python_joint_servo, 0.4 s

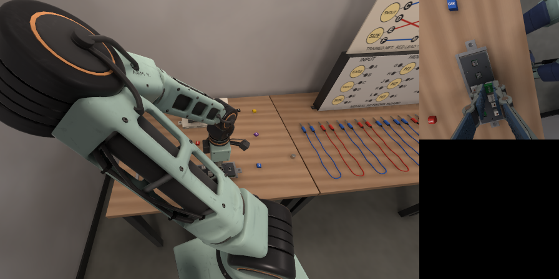R joints -58 42 -76 142 63 47 36, 321 -39 60, 0 0 -100, -97 23 0, 17. Torso joints 313. Base. Camera -8 109 665, 61 -22 -77, -34 -94 0
arm.servo_j([-1.012, 0.730, -1.322, 2.481, 1.106, 0.814, 0.635])
arm.gripper.move(0.017)
torso.move(0.313)
base.move(0.000, 0.000, 0.000)

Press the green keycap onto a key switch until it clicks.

arm.servo_j([-0.993, 0.735, -1.291, 2.482, 1.129, 0.800, 0.614])
arm.gripper.move(0.009)
